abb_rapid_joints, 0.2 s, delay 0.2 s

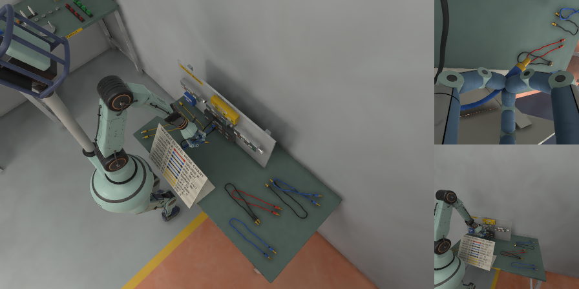R joints 7 14 136 100 -30 -8, 373 -175 986, 21 -53 -82, -31 -83 46, 2, tips 0 -9 132, 6 3 128, -8 7 133. Torso joints 304. Base. Camera 21 -705 2278, 28 32 -90, 72 -70 -2
MoveAbsJ [7.4,14.1,136.3,99.5,-29.7,-8.2], vmax, fine, tool0;
g_MoveTo 1.7;
Set_thumb [0.0,-9.2,132.3];
Set_index [5.6,3.5,128.1];
Set_middle [-8.0,7.3,132.9];
Set_torso [304.5];
Set_base [0.0,0.0,0.0];

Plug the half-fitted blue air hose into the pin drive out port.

MoveAbsJ [-0.4,14.1,137.3,80.2,-29.0,-10.7], vmax, fine, tool0;
g_MoveTo 0.0;
Set_thumb [0.0,-1.6,127.0];
Set_index [1.8,1.5,125.9];
Set_middle [2.4,-0.8,124.2];
Set_base [0.1,0.0,0.0];
